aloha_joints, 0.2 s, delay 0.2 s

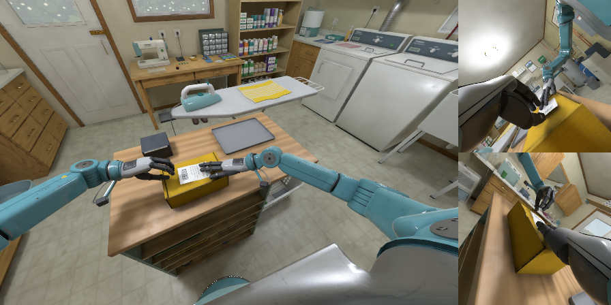R joints 30 43 -43 100 79 -40 -38, 473 -131 30, 17 29 -94, 46 82 34, 30, tips 56 104 74, 27 144 96, 5 155 100. L joints 67 35 -82 65 -19 59 75, 502 64 115, -3 -68 -73, 4 73 -68, 15, tips 15 -32 124, 21 -62 125, 4 -61 125. Torso joints 350. Base. Head -20 46. Camera 129 -27 557, 65 -24 -72, -34 -94 0
[1.170, 0.604, -1.434, 1.141, -0.336, 1.032, 1.315, 0.15, 0.015, -0.032, 0.124, 0.021, -0.062, 0.125, 0.004, -0.061, 0.125, 0.532, 0.755, -0.750, 1.743, 1.376, -0.694, -0.665, 0.31, 0.056, 0.104, 0.074, 0.027, 0.144, 0.096, 0.005, 0.155, 0.100, 0.350, 0.000, 0.000, 0.000, -0.349, 0.803]

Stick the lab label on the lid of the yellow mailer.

[1.176, 0.638, -1.429, 1.151, -0.331, 1.061, 1.320, 0.15, 0.015, -0.032, 0.124, 0.021, -0.061, 0.125, 0.004, -0.062, 0.125, 0.542, 0.752, -0.761, 1.735, 1.351, -0.715, -0.639, 0.16, 0.056, 0.105, 0.074, 0.026, 0.141, 0.100, 0.004, 0.144, 0.112, 0.349, 0.000, 0.000, 0.000, -0.349, 0.803]
